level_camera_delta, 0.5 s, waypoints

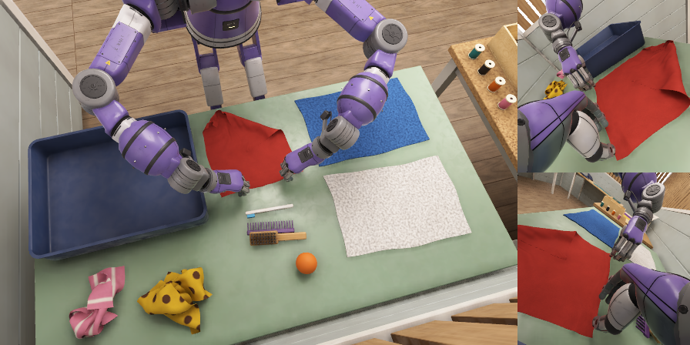R -79 1000 347, 0 100 0, 98 0 21, 31, tips 15 24 125, 21 70 125, 4 70 125, -13 71 122. L 119 999 410, -1 100 0, 94 1 35, 31, tips 15 -24 125, 21 -70 125, 4 -70 125, -13 -71 121. Base. Camera 1040, 1 93 37, 100 -1 0

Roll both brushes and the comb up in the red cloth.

R500525500500500500501t499499500i500500500m500501500r500500500 L496526499500500499501t500500499i500500500m500501500r500500500 B500500500
